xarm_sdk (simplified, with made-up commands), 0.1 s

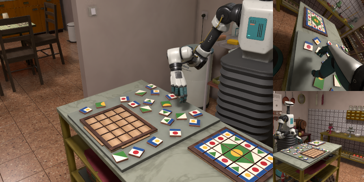R 376 -226 81, 0 0 -100, 66 75 0, 60, tips 15 10 124, 24 84 125, 6 85 125, -10 41 66, -21 39 60. Base. Camera 1450 463 751, -65 -61 -45, -67 74 -3
arm.set_servo_cartesian([375.5, -226.4, 81.3, -179.9, 0.3, 138.5])
arm.set_gripper_position(529)
arm.move_thumb(14.9, 9.7, 124.3)
arm.move_index(23.9, 84.2, 125.3)
arm.move_middle(6.1, 84.5, 125.3)
arm.move_ring(-9.8, 40.5, 66.2)
arm.move_little(-20.9, 39.5, 59.6)
base.move(0.0, 0.0, 0.0)

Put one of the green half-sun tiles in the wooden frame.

arm.set_servo_cartesian([382.9, -257.6, 74.6, -180.2, 0.2, 139.1])
arm.set_gripper_position(533)
arm.move_thumb(15.0, 9.5, 124.3)
arm.move_index(23.9, 84.6, 125.3)
arm.move_middle(6.0, 84.2, 125.3)
arm.move_ring(-9.9, 40.9, 66.2)
arm.move_little(-20.6, 39.4, 59.6)
base.move(0.1, 0.0, 0.0)
